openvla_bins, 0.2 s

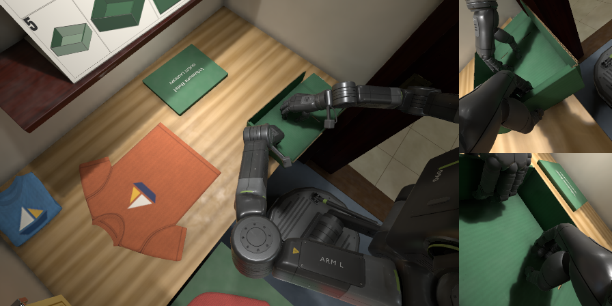R 239 -132 967, -8 35 93, -95 -32 4, 27, tips 15 28 122, 20 70 125, 4 70 125, -12 73 122, -28 75 110. L 140 -16 903, -12 41 91, -70 61 -37, 4, tips 16 -39 121, 21 -57 123, 4 -58 123, -12 -59 120, -28 -61 109. Base. Camera 857, 6 -35 -93

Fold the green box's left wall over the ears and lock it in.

128 128 128 128 128 128 91 128 128 128 128 128 128 128 128 128 128 128 128 128 128 128 127 129 128 131 131 128 0 128 128 128 128 129 127 128 128 128 128 130 128 128 128 128 128 128 128
